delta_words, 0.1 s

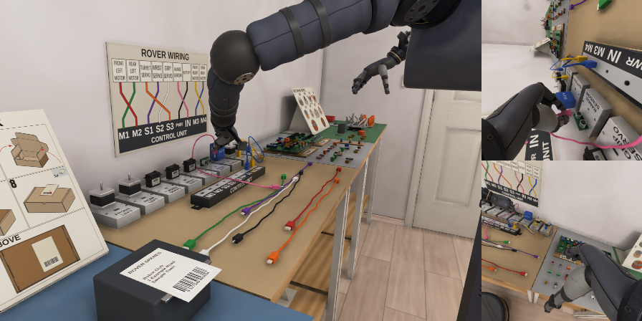R 491 45 1247, -19 94 -28, -84 0 55, 96, tips 15 -12 123, 21 106 124, 4 106 125, -13 107 122, -28 104 102. L -79 239 1072, -54 68 49, -62 8 -78, 0, tips 14 -37 125, 16 -59 126, 7 -45 63, -10 -43 56, -22 -42 51. Base. Camera 335, 0 25 97, 100 -2 0

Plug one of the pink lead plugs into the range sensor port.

R right 0 L right 1 down 18 away 1 tipaway 0 open 1t501490496i502511497m500500500r500500500l500500500 B500500500
